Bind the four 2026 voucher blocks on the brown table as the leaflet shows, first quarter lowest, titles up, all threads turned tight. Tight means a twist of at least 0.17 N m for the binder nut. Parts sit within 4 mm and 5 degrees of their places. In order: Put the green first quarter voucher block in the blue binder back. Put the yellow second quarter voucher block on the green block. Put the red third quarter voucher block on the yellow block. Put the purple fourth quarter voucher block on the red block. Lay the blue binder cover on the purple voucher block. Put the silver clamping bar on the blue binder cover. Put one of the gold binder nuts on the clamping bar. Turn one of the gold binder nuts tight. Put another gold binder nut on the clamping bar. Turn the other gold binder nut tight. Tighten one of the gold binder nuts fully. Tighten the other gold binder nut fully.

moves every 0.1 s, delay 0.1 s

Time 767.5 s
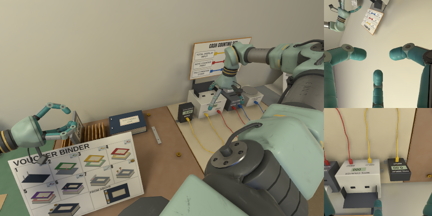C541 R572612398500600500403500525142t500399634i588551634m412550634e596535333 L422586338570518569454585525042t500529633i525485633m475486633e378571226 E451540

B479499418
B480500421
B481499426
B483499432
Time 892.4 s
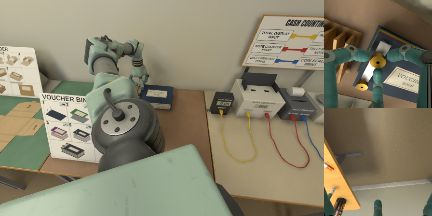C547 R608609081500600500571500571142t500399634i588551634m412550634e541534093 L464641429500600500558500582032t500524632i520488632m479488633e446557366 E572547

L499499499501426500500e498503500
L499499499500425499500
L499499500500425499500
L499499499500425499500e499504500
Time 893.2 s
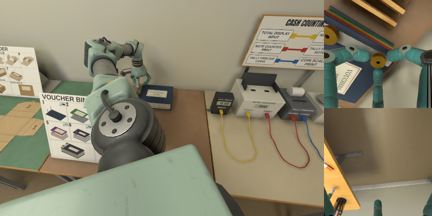C547 R608609081500600500571500571142t500399634i588551634m412550634e541533093 L464641429500600500413500549032t500524632i520488632m479488633e445559365 E572547

L499499500500425499500
L499499499500425499500
L499499499500426500500e499504499
L500499499500426500500
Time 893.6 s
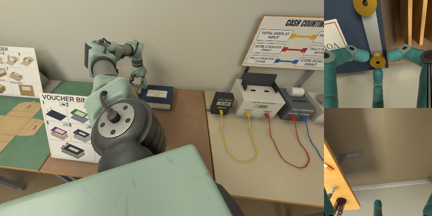C547 R608609081500600500571500571142t500399634i588551634m412550634e541534093 L464642429500600501406500467032t500524632i520488632m479488633e445560365 E572547

L500499499500426500500
L500500500500425500500e500504498
L499500500500434499500
L499500500500455499500
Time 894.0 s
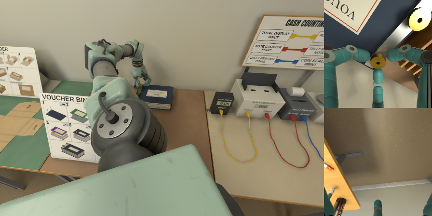C547 R608609081500600500571500571142t500399634i588551634m412550634e541534093 L464642429500600500461500408032t500524632i521488632m479488633e445560365 E572547

hold
hold
hold
hold
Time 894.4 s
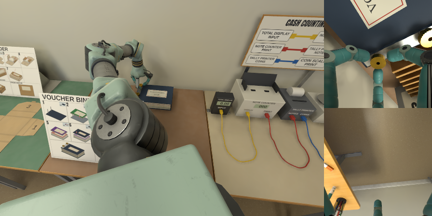C547 R608609081500600500571500571142t500399634i588551634m412550634e541534093 L464642429500600500489500401032t500524632i520488632m479488633e445561365 E572547

L500499499t500497500i498501500m502501500
L500500499500504500500t500495500i496502500m504503500
L500500499500524500500t500495500m505503500
L499500499500546501500t500499499i498501499m502501498
L499499500500564501500t500494497i491505495m509505494e502497501
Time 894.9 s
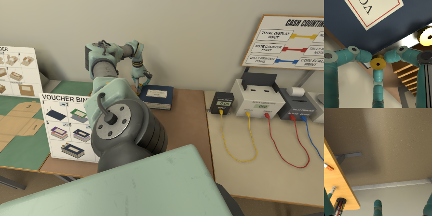C547 R608609081500600500571500571142t500399634i588551634m412550634e541534093 L464642429500600500477500403024t500520632i517490632m483490633e445561365 E572547

L500499500500571500500t500490494i486508490m515508489
L500499499500574500500t500489494i485508490m515508490
L499498499500575500500t500491495i488507492m513507492e500499501
L499498499500575500500t500493496i491506494m511505494
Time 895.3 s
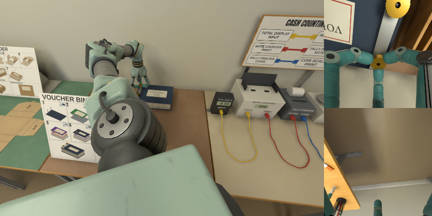C547 R608609081500600500571500571142t500399634i588551634m412550634e541534093 L464642429500600500415500448019t500518631i514491630m485492630e445560365 E572547

L499498500500575500500t500494497i493506495m510504495
L500498500500575500500t500495497i494505496m508503495
L500499500500575500500t500496498i495504497m507502496e502499501
L500499499500574500500t500497498i496503497m505502497
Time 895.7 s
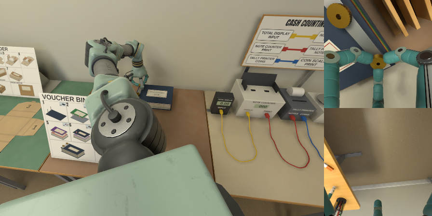C547 R608609081500600500571500571142t500399634i588551634m412550634e541534093 L464642429500600500404500529019t500518631i515491631m485492631e446559365 E572547

L500499499500574500500t500498499i497503498m504501498
L499499499500575500500i497502498
L499499500500575500500m503501498e501499500
L499499500500575500500
